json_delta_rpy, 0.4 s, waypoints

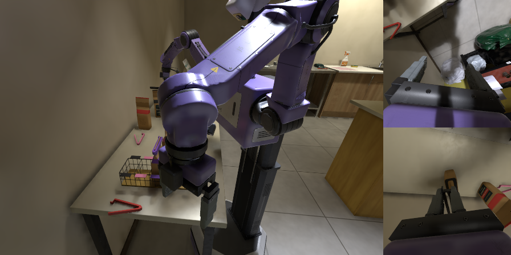R 277 -716 1057, 9 -1 -100, 14 99 0, 21. L 440 420 1137, 0 0 -100, -51 86 0, 94. Base. Camera 509 655 1440, -28 -84 -47, -95 31 2

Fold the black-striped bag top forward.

{"right": {"position": {"x": 1.2, "y": 12.0, "z": -14.7}, "rotation": {"roll": 0.1, "pitch": 0.0, "yaw": 0.0}, "grip": 0.12}, "left": {"position": {"x": -0.2, "y": -0.3, "z": 0.2}}}
